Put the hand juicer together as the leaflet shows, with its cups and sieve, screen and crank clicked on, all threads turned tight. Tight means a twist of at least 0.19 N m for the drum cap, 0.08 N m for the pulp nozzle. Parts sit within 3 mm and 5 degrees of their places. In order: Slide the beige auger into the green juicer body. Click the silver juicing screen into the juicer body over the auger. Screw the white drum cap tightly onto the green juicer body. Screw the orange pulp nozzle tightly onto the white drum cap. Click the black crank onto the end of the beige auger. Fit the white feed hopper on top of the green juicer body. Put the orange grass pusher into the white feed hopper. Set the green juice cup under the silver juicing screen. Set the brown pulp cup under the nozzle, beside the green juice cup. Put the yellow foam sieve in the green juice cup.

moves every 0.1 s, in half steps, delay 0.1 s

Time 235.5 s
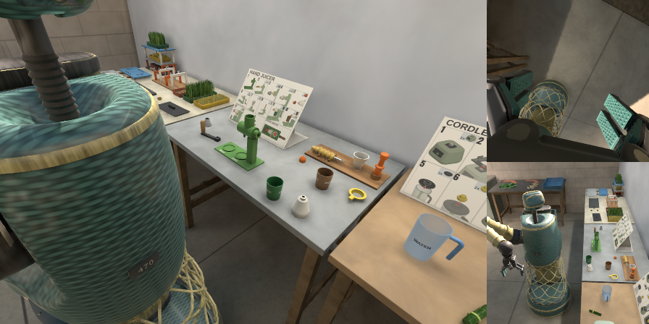C534 R517564224499600500432500427112e403479212

B500500483
R504500503 B500500491
B498500498
B491500501
B481500501
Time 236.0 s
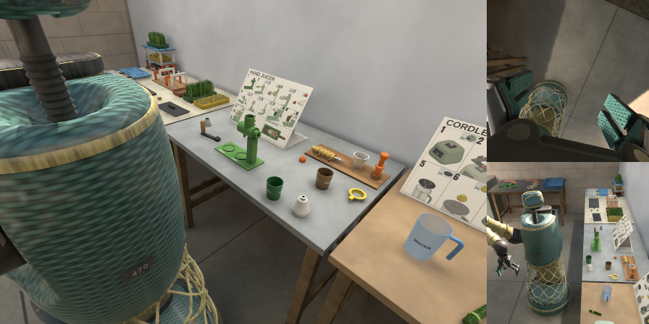C534 R512564221499600500429500430112e395479214

B472500500
B463500500
B454500500
R500498502 B447500500
B442500500
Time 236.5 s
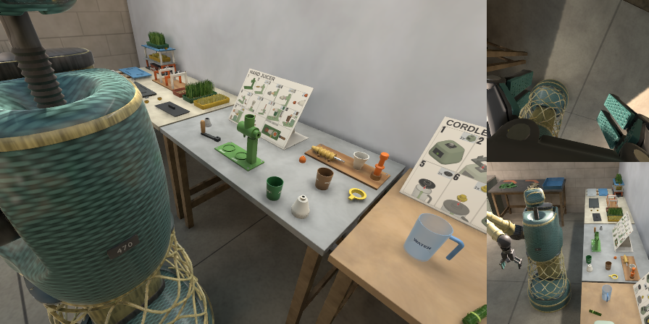C534 R496564237499600500429500430112e379479230

B437500500
B434500499
B432500499
B432500500
B433500500
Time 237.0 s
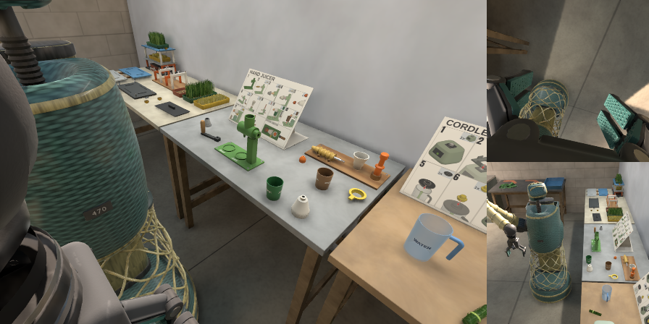C534 R473564260499600500428500430112e359479251

B436500499
B441500499
B446500500
B453500500
B461500500
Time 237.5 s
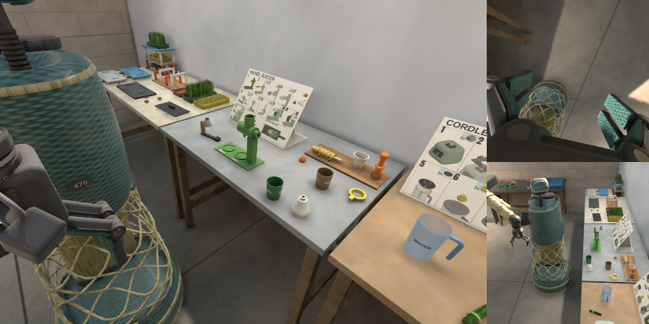C534 R450564283499600500428500430112e336479274

B470500500
B480500500
B489500500
B497500502
B500500507
